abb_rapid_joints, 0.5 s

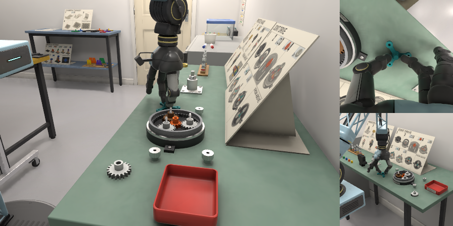R joints -1 40 27 114 -29 33 -69, 609 218 31, -2 4 -100, -43 90 4, 23, tips 0 -25 175, 30 102 173, 0 21 177, -30 101 173. Torso joints 472. Camera 681 -533 313, -7 91 -40, 100 8 1
MoveAbsJ [-0.7,40.2,26.7,113.7,-28.9,33.1,-69.1], vmax, fine, tool0;
g_MoveTo 22.5;
Set_thumb [0.0,-24.6,175.0];
Set_index [30.3,102.2,172.6];
Set_middle [0.0,21.2,177.2];
Set_ring [-30.3,101.2,173.0];
Set_torso [471.6];

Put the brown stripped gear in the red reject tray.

MoveAbsJ [0.7,37.1,27.1,114.3,-25.7,34.6,-66.2], vmax, fine, tool0;
g_MoveTo 28.6;
Set_thumb [0.0,-26.9,176.0];
Set_index [30.3,123.8,157.6];
Set_middle [0.0,25.0,177.6];
Set_ring [-30.3,123.5,157.6];
